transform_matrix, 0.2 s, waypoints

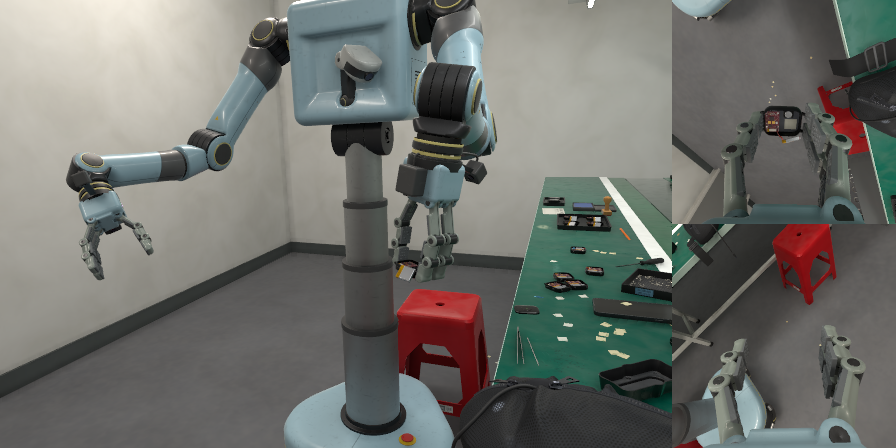R 599 -225 143, 32 69 -65, 74 -61 -28, 76. L 557 298 165, 1 -19 -98, 49 86 -16, 45. Camera 1142 469 354, -88 -43 -20, -43 90 -5
right matrix: 0.586 0.744 0.321 0.599 0.393 -0.608 0.690 -0.225 0.708 -0.278 -0.648 0.143; gripper: 0.076
left matrix: -0.874 0.485 0.012 0.557 0.474 0.859 -0.191 0.298 -0.103 -0.161 -0.982 0.165; gripper: 0.045

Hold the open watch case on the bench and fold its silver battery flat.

right matrix: 0.628 0.722 0.290 0.605 0.363 -0.602 0.711 -0.203 0.688 -0.341 -0.640 0.155
left matrix: -0.785 0.619 0.009 0.566 0.599 0.764 -0.240 0.258 -0.156 -0.184 -0.971 0.176; gripper: 0.036
